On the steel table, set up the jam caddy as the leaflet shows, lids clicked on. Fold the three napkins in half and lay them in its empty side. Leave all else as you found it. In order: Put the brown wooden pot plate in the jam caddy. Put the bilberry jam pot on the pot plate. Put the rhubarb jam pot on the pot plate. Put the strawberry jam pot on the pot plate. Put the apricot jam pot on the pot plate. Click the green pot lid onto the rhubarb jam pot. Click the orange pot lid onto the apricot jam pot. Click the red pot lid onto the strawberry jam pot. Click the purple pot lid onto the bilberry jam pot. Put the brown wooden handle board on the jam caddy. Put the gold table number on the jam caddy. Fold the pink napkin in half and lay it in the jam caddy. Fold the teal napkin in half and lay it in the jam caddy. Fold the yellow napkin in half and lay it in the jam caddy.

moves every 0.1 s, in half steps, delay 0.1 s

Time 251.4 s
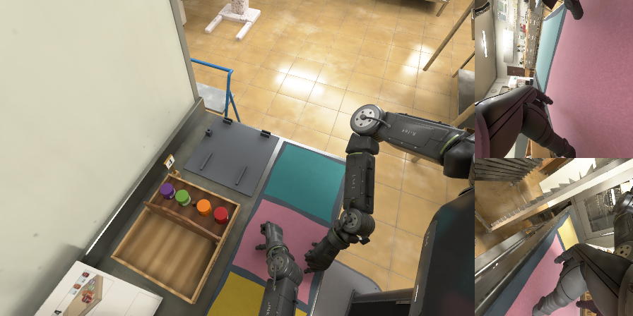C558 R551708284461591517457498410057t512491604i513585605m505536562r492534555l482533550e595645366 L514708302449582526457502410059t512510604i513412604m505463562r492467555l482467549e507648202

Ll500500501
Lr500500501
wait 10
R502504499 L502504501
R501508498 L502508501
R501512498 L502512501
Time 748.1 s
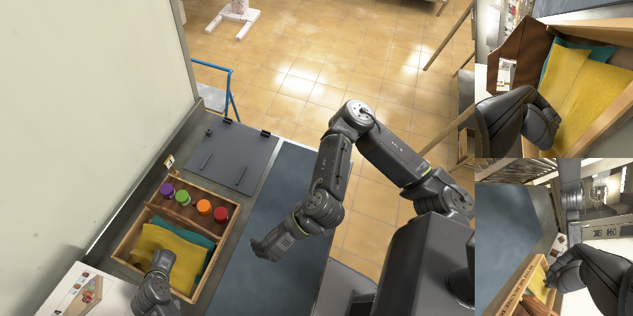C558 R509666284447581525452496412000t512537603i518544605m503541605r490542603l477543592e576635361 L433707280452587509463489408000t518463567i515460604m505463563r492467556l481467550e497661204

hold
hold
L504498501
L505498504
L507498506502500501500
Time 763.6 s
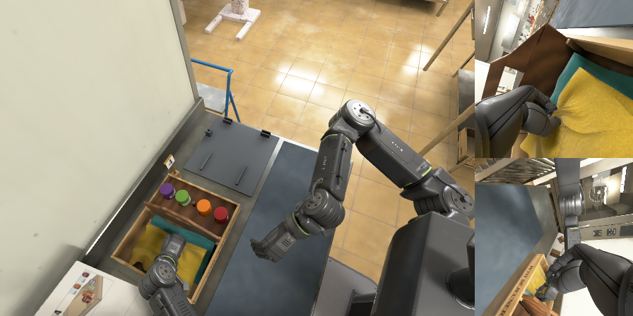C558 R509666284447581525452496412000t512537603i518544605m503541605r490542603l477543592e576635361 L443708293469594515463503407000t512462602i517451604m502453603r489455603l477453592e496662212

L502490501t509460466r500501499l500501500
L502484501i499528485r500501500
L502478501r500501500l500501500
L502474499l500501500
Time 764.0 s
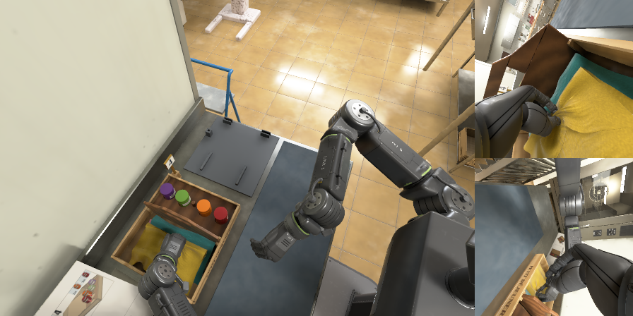C558 R509666285447581525452496412000t512537603i518544605m503541605r490542603l477543592e576635361 L443707293469594515463503407000t513462602i517451605m501455603r489456602l477454592e496661212

L503472497t509459465i499529484m503511494r500501500l500501500
L503472497
L501472496l500501500
L500472494m504512494r500501500
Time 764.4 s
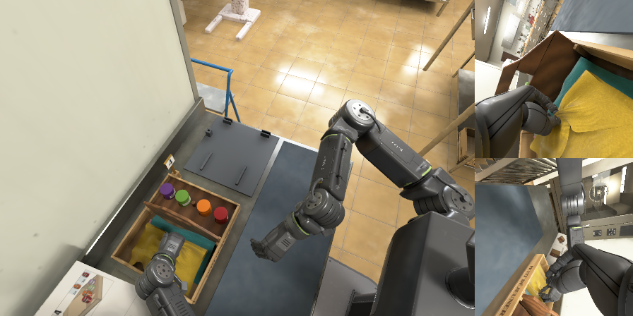C558 R509666284447581525452496412000t512537603i518544605m503541605r490542603l477543592e576635361 L443702292469594515463503407000t513461602i517451605m501455603r489457602l477455592e496659211

L498474491
L499478489i498530483
L499482489t509459464
L499486489
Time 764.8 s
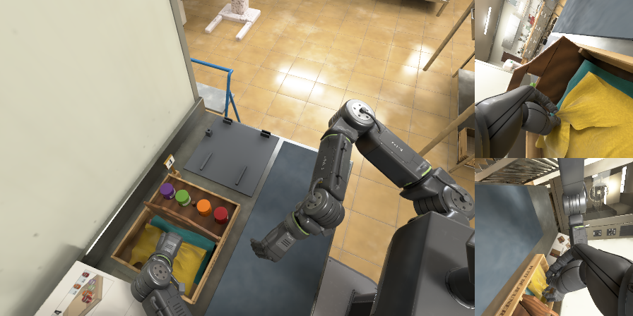C558 R509666284447581525452496412000t512537603i518544605m503541605r490542603l477543592e576635361 L442698291469594515463503407000t513462602i518451605m501455604r489458602l476456592e496658210

L498488491
hold
hold
hold
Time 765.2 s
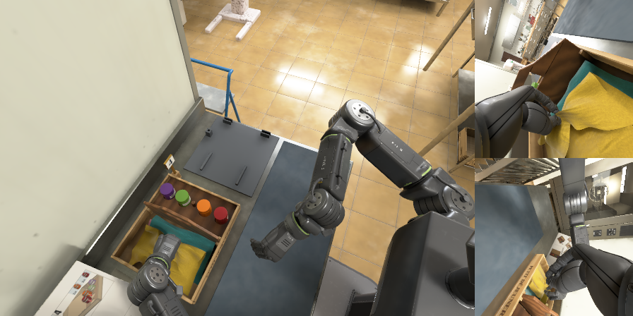C558 R509666284447581525452496412000t512537603i518544605m503541605r490542603l477543592e576635361 L441697289470594515463503407000t513462602i518451605m501455604r489458602l476456592e496658210

hold
hold
L503496497504500499500
L500494494507500498500
L497492489
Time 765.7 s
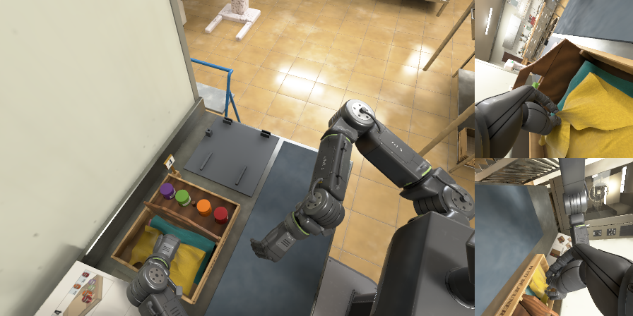C558 R509666284447581525452496412000t512537603i518544605m503541605r490542603l477543592e576635361 L441697289470594517463505407000t513462602i518451605m501455604r489458602l476456592e496658209

L496494486500500500500
L496494484496500501500
L496494484493500502500
L497496482493500504500
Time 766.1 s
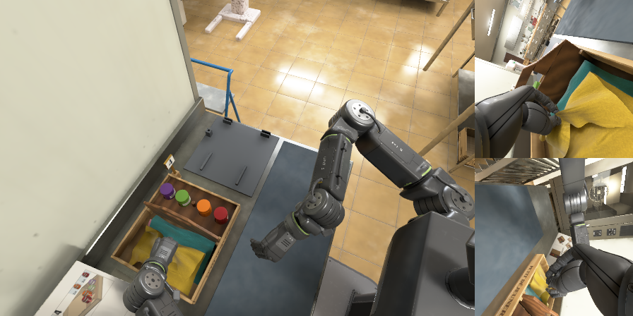C558 R509666284447581525452496412000t512537603i518544605m503541605r490542603l477543592e576635361 L440696287470594516463504407000t513462602i518451605m501455604r489458602l476456592e496657208

L495500482493500504500
L494502484491500504500
L496504486491500504500l500501500
L497506489493500504500
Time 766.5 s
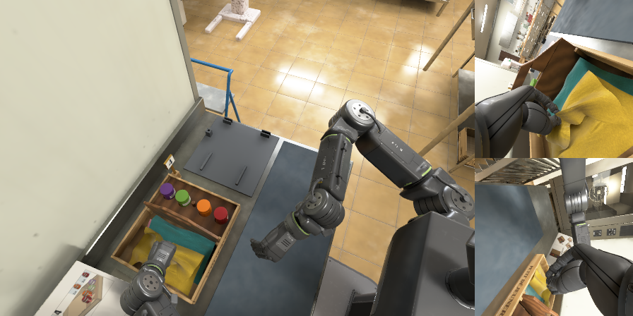C558 R509666284447581525452496412000t512537603i518544605m503541605r490542603l477543592e576635361 L438696284468594512463499407000t513461602i518451605m501455604r489458602l476456592e496657208

L498506491494500505500
L502502494
L503500497498500501500e499490504
Le498490506
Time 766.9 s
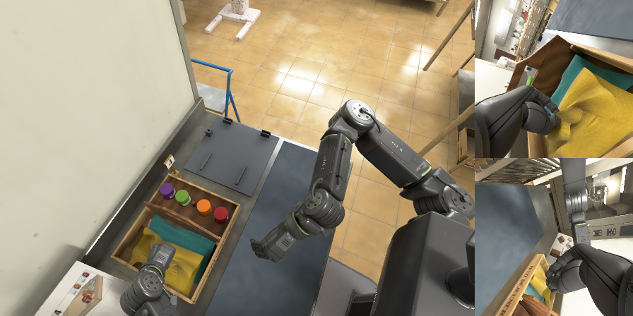C558 R509666284447581525452496412000t512537603i518544605m503541605r490542603l477543592e576635361 L438697282466594509463496407000t513461602i518451605m501455604r489458602l476457592e496656207

hold
hold
hold
L502502501
L501506498502500499500
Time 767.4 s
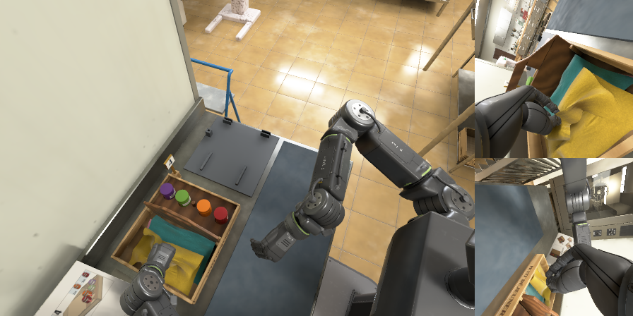C558 R509666284447581525452496412000t512537603i518544605m503541605r490542603l477543592e576635361 L438697282466594509463496407000t513461602i518451605m501455604r489458602l476457592e496655207

L501512498505500497500
L499518498507500498500
L499520498507500498500
L499524498507500498500
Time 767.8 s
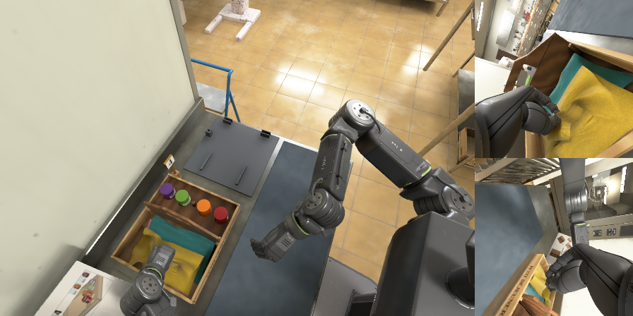C558 R509666284447581525452496412000t512537603i518544605m503541605r490542603l477543592e576635361 L437700282468594512463499407000t513461602i518451605m501455604r489458602l476457592e496658207

L501524498507500496500
L500524500507500496500
L500522500507500496500
L500520500507500498500
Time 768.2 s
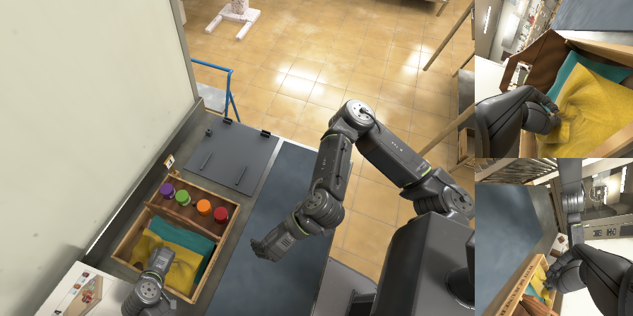C558 R509666284447581525452496412000t512537603i518544605m503541605r490542603l477543592e576635361 L437705282470594516463504407000t513461602i518451605m501455604r489458602l476457592e496661208

L500516500507500498500
L502510501
L504506501
hold
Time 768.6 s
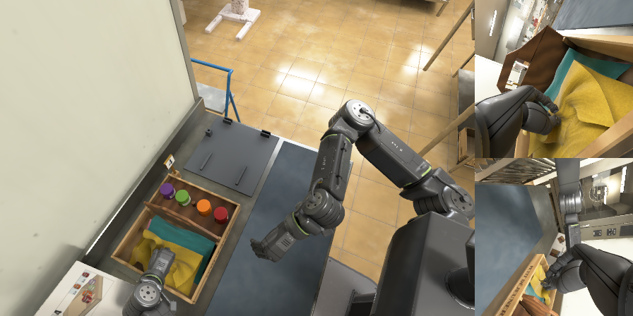C558 R509666284447581525452496412000t512537603i518544605m503541605r490542603l477543592e576635361 L436707282471594519464508407000t513461602i518451605m501455604r489458602l476457592e496663208

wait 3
L502498499t508459465
L503498497t506464474i498526487m503510495r500499500l500498500
L501500496t502485492i498512495m502502499r500495500l500495500
L501500496t500504501i499503499m502499501r500494500l500493500
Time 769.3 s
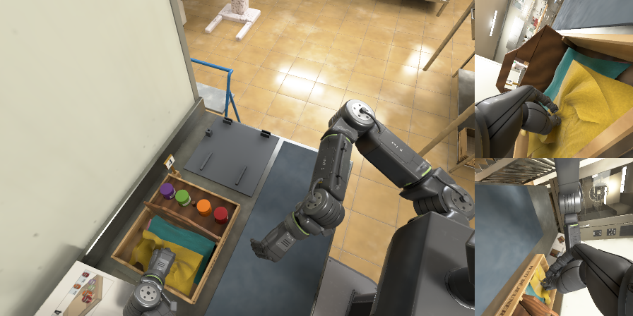C558 R509666284447581525452496412000t512537603i518544605m503541605r490542603l477543592e576635361 L436707282471594519464508407000t513461603i518451606m501455604r489457602l476456592e496663208

L501500496t500515502i500495500m501492502r500489500l500490500
L501498496498500501500t499510502i501500500m502496501r500497500l500496500
L502496494495500503500t499513501i501494500m501492500r500494500l500493500
L502496494495500503500t500503500i500499500m501498500r500499500l501498500
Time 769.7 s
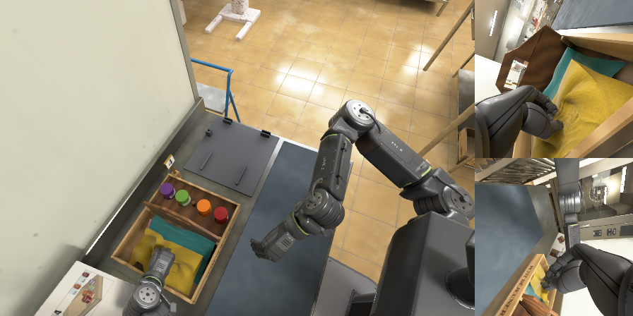C558 R509666284447581525452496412000t512537603i518544605m503541605r490542603l477543592e576635361 L436708281471594519463507407009t513471604i517449605m503449606r489449602l476448592e496663208

L501494496493500504500t500506500i500493500m500494500r500493500l501493500
L501494496491500504500t500501500i500498500m500498500r500497500l500497500
L501488498490500505500t500507500i500493500m500493500r500492500l500493500
L502482499490500505500t500506500i500494500m500494500r500494500l500494500
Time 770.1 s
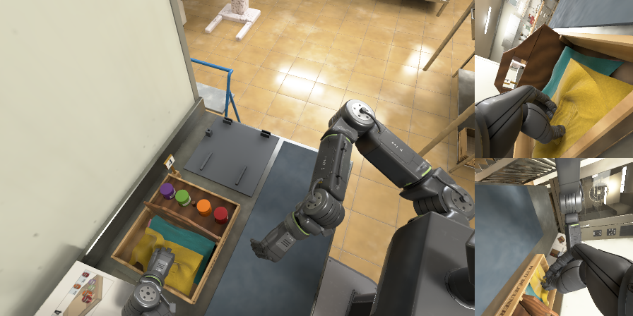C558 R509666284447581525452496412000t512537603i518544605m503541605r490542603l477543592e576635361 L435707280469594514463502407020t512477604i518444605m503444605r489444602l477442592e496661208

L504474499490500505500
L506468502488500505500
L507462506491500504500
L507460512493500504500
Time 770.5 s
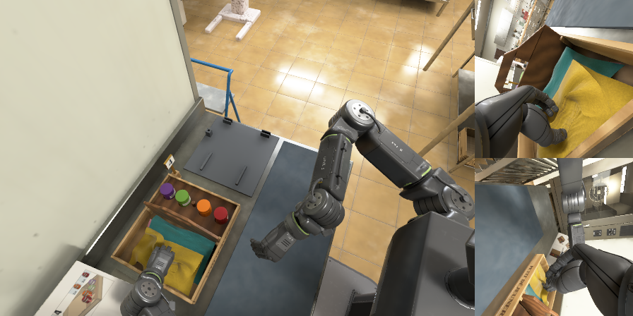C558 R509666284447581525452496412000t512537603i518544605m503541605r490542603l477543592e576635361 L435703280466594508463495407032t512483604i518438605m503438605r489438602l477436592e496658208

L508464515
L510472515
L509480511
L508486509
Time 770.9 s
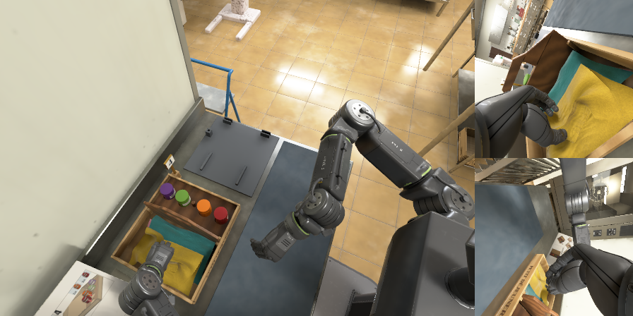C558 R509666284447581525452496412000t512537603i518544605m503541605r490542603l477543592e576635361 L436698282465593506463492407032t512483604i518438605m503438605r489438602l477436592e496656209

hold
hold
hold
hold
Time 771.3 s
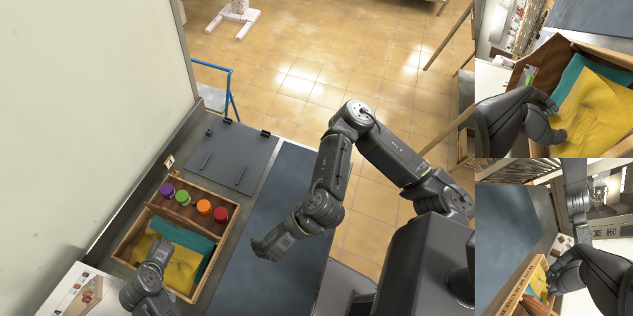C558 R509666284447581525452496412000t512537603i518544605m503541605r490542603l477543592e576635361 L437696283465593506463492407032t512483604i518438605m503438605r489438602l477436592e496655209

Lt504499500i500497500
Lt525487498i501481499m500490502r500496500l500499500
Lt541469488i502462492m500471502r499481501l497492499
Lt540453474i504454484m500450493r498464496l494479494
Lt518446463i504461479m500445479r497453486l491469486
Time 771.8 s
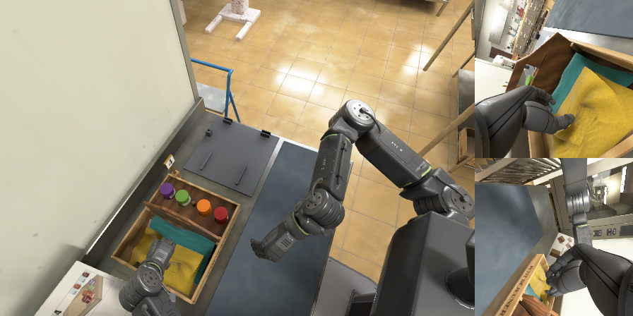C558 R509666284447581525452496412000t512537603i518544605m503541605r490542603l477543592e576635361 L437697283465593506463492407038t552457595i520403600m503410608r488420604l474428591e496655209

Lt495455466i502479485r498463483l492469481
Lt489475481i501491491l496481486
Lt493492494i499500500m500496496
Lt498505505i495518514m500518513r500506504l500500499
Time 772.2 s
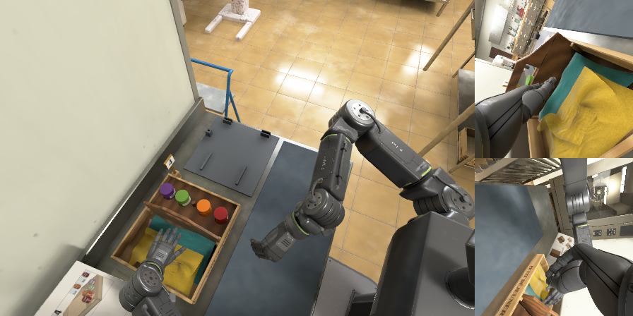C558 R509666284447581525452496412000t512537603i518544605m503541605r490542603l477543592e576635361 L437697283465593506463492407025t551415563i522382584m503373588r486384588l467399574e496655209

Lt495518511i491546524m500559516r501539514l501515510
Lt485529510i494567518m501584490r504573498l508550511
Lt475537502i497557507m502569465r505572467l513566486
Lt475530494m502534462r504544455l511551469
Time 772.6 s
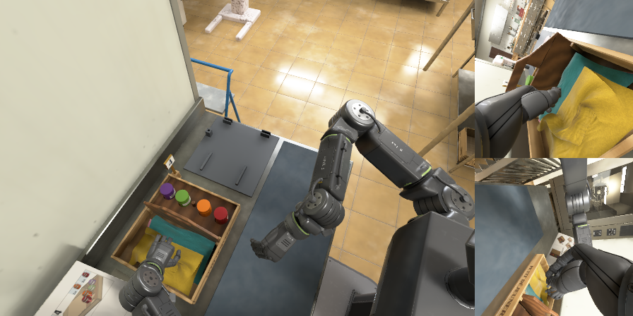C558 R509666284447581525452496412000t512537603i518544605m503541605r490542603l477543592e576635361 L437697283465593506463492407000t536441574i514446608m504455586r490454588l473446584e496655209

Lt482521494l508522467
Lt492509497i500503499l503503484
Lt494504498m500500496l501500494
L497498503t497501498
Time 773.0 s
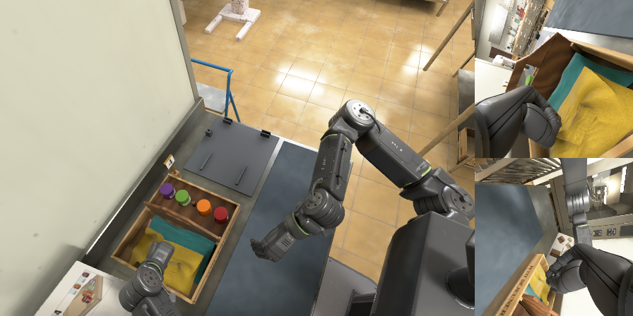C558 R509666284447581525452496412000t512537603i518544605m503541605r490542603l477543592e576635361 L437697283465593506463492407000t520462570i514459605m505463565r491467556l481468551e496655209

L485500510499500504500t499501498
L469502520500500508500t499500498m500500499
L452504530499502510500
L447504533499502512500
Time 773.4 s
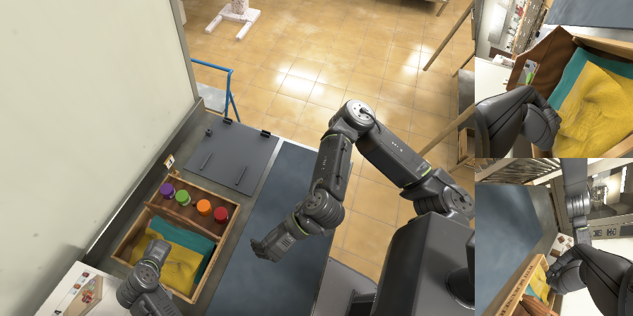C558 R509666284447581525452496412000t512537603i518544605m503541605r490542603l477543592e576635361 L431697286462592506463491407000t518463568i515461604m505463563r491467556l481467550e495655217

L449502531499502512500
L459502526499500512500e532484649
L479500515500500508500e532484622
L498502508
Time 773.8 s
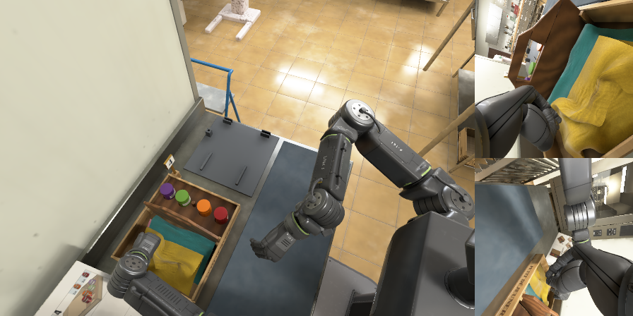C558 R509666285447581525452496412000t512537603i518544605m503541605r490542603l477543592e576635361 L423698290457590506463489408000t517463568i515461604m505463563r491467556l481467550e499654239

hold
hold
hold
hold
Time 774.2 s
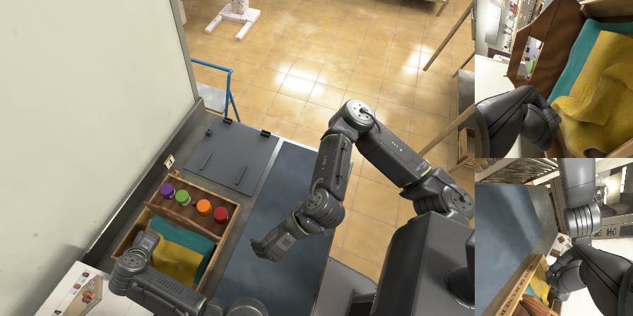C558 R509666284447581525452496412000t512537603i518544605m503541605r490542603l477543592e576635361 L423698291456590506463488408000t517463568i515461604m505463563r491467556l481467550e500653242

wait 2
L502498499501500504500e493508475
L500502500502500509500e483514443
L498506501502500515500
L497508503505500520500
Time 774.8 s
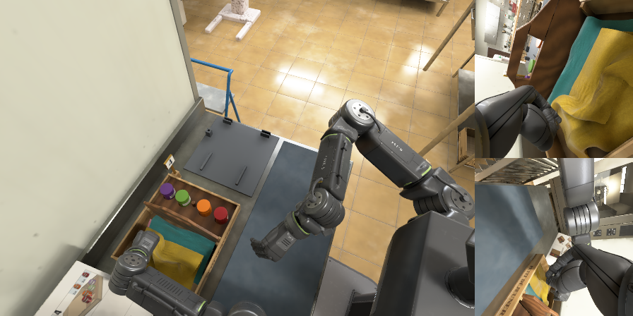C558 R510666285447581525452496412000t512537603i518544605m503541605r490542603l477543592e576635361 L422698291454589506464488408000t517463568i515461604m505463563r491467556l481467550e499654238

L494508507506502523500
L491508508505502524500
L489510509505502526500
L487510511504502528500
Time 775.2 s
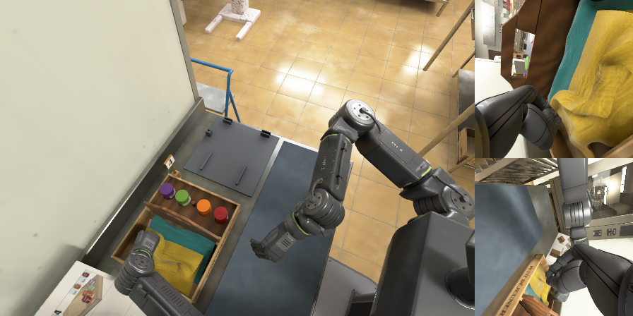C558 R509666284447581525452496412000t512537603i518544605m503541605r490542603l477543592e576635361 L420700292442581509465485408000t517463568i515461604m505463563r491467556l481467550e496657227

L487512509504500528500
L490514507505500526500
L492520506503500520500
L494526505
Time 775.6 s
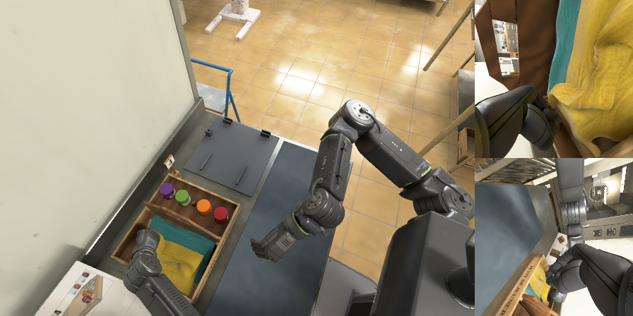C558 R509666284447581525452496412000t512537603i518544605m503541605r490542603l477543592e576635361 L416702294430571511467482407000t517463568i515461604m505463563r491467556l481467550e496660223

L497526503
L499520502498500501500
L502516501
L504516499
